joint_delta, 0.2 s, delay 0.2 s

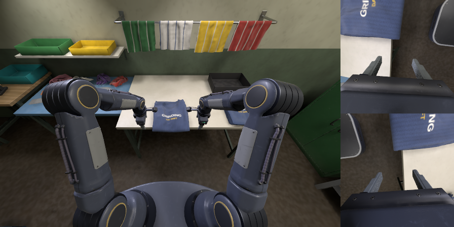R joints -9 40 -9 96 -24 37 -70, 535 -194 938, 17 0 -99, 99 0 17, 78. L joints -12 41 -9 96 -25 37 -68, 534 172 939, 17 0 -98, -98 1 -17, 79. Torso joints 568. Base. Head 0 49. Camera 52 0 1579, 66 0 -75, 0 -100 0

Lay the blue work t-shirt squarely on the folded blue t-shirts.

R445488421620431313586500 L418498376612512302510500 B500500500 E501500
